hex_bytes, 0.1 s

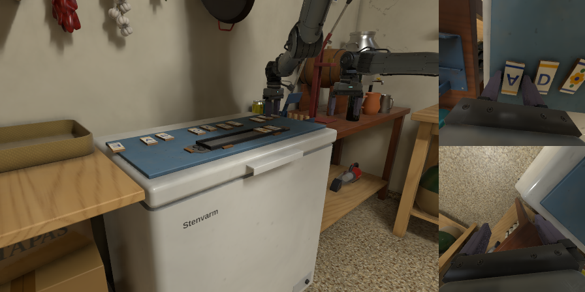R 527 207 1082, 0 100 0, -100 0 2, 94. L 255 245 1231, 0 100 0, -80 0 -61, 45. Base. Camera 271, 0 31 95, 100 0 0

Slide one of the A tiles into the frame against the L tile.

8008008008008008000007FE803800800800800ADC800800800
